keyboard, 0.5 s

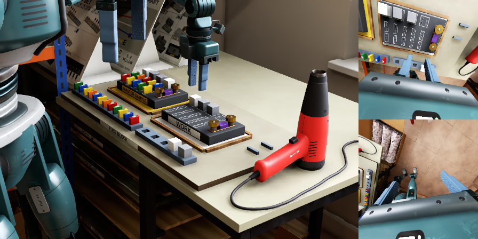R -76 242 844, 0 100 0, -26 0 -96, 110. L 53 538 1487, -1 100 1, 58 1 -81, 33. Base. Camera 1491, 0 40 92, 100 -1 0

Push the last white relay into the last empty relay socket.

L> a48 f36 s85
